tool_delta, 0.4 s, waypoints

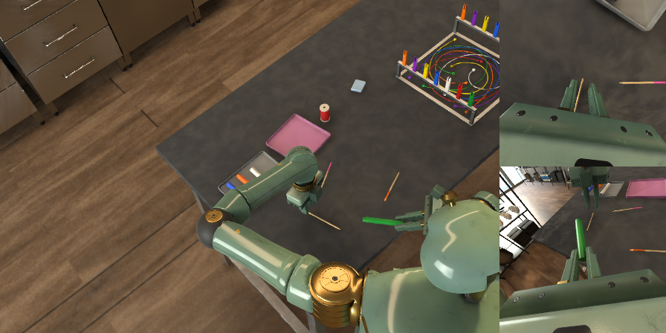R 189 1294 695, -84 50 19, 22 0 97, 14. L -47 1358 807, 1 100 0, 59 0 80, 22. Camera 1399, -13 81 57, 99 16 0

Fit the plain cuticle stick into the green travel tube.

R500500500500500500486 L505500529500500500497
